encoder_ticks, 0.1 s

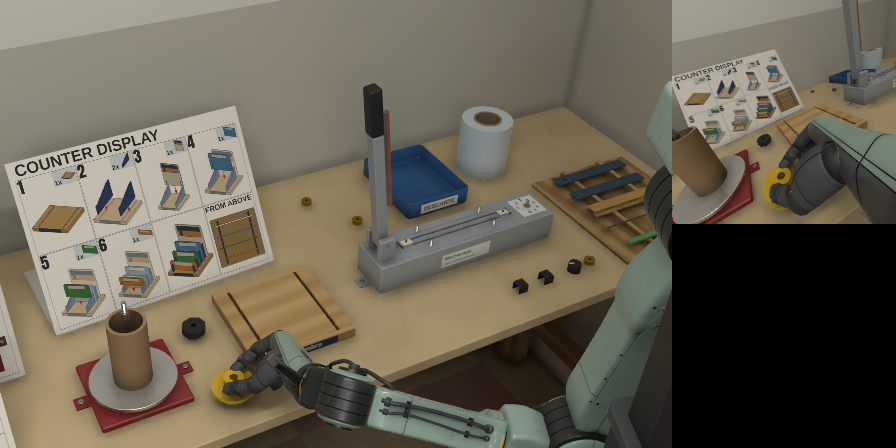R joints -88 6 106 -49 -75 118, 261 561 46, 20 75 -63, 97 -26 0, 13, tips 19 34 149, 21 77 150, 8 54 76, -14 52 67. Torso joints 574. Camera -740 520 1101, 80 -8 -60, -7 -100 4
1046,2111,3250,1494,1193,3392,13,19,34,149,21,77,150,8,54,76,-14,52,67,574

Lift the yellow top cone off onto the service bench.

1046,2111,3248,1494,1194,3393,0,21,48,145,22,64,147,8,54,76,-13,52,67,574
